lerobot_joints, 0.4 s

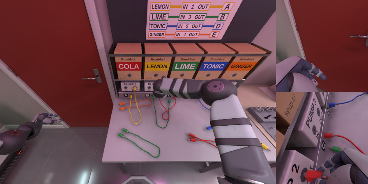R joints 109 11 50 79 58 19 109, 673 -154 129, 85 26 -46, -7 -80 -60, 2, tips 9 32 102, 12 56 105, 6 38 52, -8 36 47. L joints 164 26 -52 139 -35 28 5, 403 412 190, 53 -36 -76, -57 -82 -1, 17, tips 13 -19 104, 13 -60 105, 5 -36 62, -8 -34 55. Torso joints 813. Base. Head 0 45. Camera 135 1 649, 71 0 -71, 0 -100 0
{"right_j1.pos": 109.0, "right_j2.pos": 11.3, "right_j3.pos": 49.6, "right_j4.pos": 79.0, "right_j5.pos": 58.2, "right_j6.pos": 18.9, "right_j7.pos": 108.5, "right_grip.pos": 3, "right_thumb_x.pos": 9.4, "right_thumb_y.pos": 32.2, "right_thumb_z.pos": 101.9, "right_index_x.pos": 12.4, "right_index_y.pos": 55.6, "right_index_z.pos": 105.1, "right_middle_x.pos": 5.5, "right_middle_y.pos": 38.4, "right_middle_z.pos": 52.3, "right_ring_x.pos": -8.3, "right_ring_y.pos": 36.0, "right_ring_z.pos": 47.0, "left_j1.pos": 164.5, "left_j2.pos": 26.4, "left_j3.pos": -52.5, "left_j4.pos": 139.3, "left_j5.pos": -34.9, "left_j6.pos": 27.9, "left_j7.pos": 5.0, "left_grip.pos": 21, "left_thumb_x.pos": 12.8, "left_thumb_y.pos": -18.6, "left_thumb_z.pos": 104.2, "left_index_x.pos": 12.8, "left_index_y.pos": -60.2, "left_index_z.pos": 104.9, "left_middle_x.pos": 5.4, "left_middle_y.pos": -36.5, "left_middle_z.pos": 62.4, "left_ring_x.pos": -8.1, "left_ring_y.pos": -33.8, "left_ring_z.pos": 55.4, "t1.pos": 812.9, "forward.pos": 0.0, "left.pos": 0.0, "turn_left.pos": 0.0, "pan.pos": 0.1, "tilt.pos": 45.0}

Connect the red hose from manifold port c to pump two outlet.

{"right_j1.pos": 107.8, "right_j2.pos": 8.8, "right_j3.pos": 49.5, "right_j4.pos": 74.2, "right_j5.pos": 58.0, "right_j6.pos": 18.9, "right_j7.pos": 108.7, "right_grip.pos": 0, "right_thumb_x.pos": 20.4, "right_thumb_y.pos": 69.8, "right_thumb_z.pos": 74.2, "right_index_x.pos": 23.9, "right_index_y.pos": 9.3, "right_index_z.pos": 72.4, "right_middle_x.pos": 5.5, "right_middle_y.pos": 38.0, "right_middle_z.pos": 52.8, "right_ring_x.pos": -8.2, "right_ring_y.pos": 36.0, "right_ring_z.pos": 46.8, "left_j1.pos": 164.0, "left_j2.pos": 26.4, "left_j3.pos": -52.0, "left_j4.pos": 139.0, "left_j5.pos": -34.7, "left_j6.pos": 28.0, "left_j7.pos": 5.5, "left_grip.pos": 21, "left_thumb_x.pos": 12.8, "left_thumb_y.pos": -18.9, "left_thumb_z.pos": 104.0, "left_index_x.pos": 12.8, "left_index_y.pos": -60.1, "left_index_z.pos": 104.9, "left_middle_x.pos": 5.4, "left_middle_y.pos": -36.5, "left_middle_z.pos": 62.5, "left_ring_x.pos": -7.9, "left_ring_y.pos": -33.8, "left_ring_z.pos": 55.1, "t1.pos": 813.0, "forward.pos": 0.1, "left.pos": 0.0, "turn_left.pos": 0.0, "pan.pos": 0.1, "tilt.pos": 45.0}
